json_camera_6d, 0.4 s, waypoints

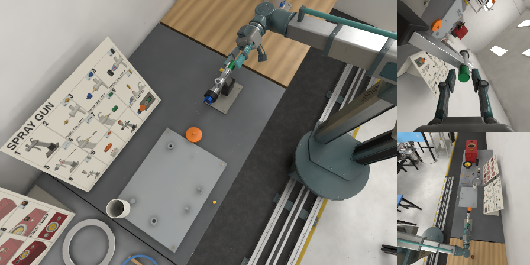R 114 -229 806, -53 81 -27, 62 15 -77, 35. Base. Camera 856, 0 -32 -95
{"arm": {"position": [0.114, -0.229, 0.806], "rotation": [0.578, 0.572, 0.582, 0.622, 0.153, -0.768], "gripper": 0.035}, "base": [0.000, 0.000, 0.000]}

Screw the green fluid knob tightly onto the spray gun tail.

{"arm": {"position": [0.114, -0.229, 0.806], "rotation": [-0.207, 0.186, 0.961, 0.824, 0.563, 0.068], "gripper": 0.035}, "base": [0.000, 0.000, 0.000]}
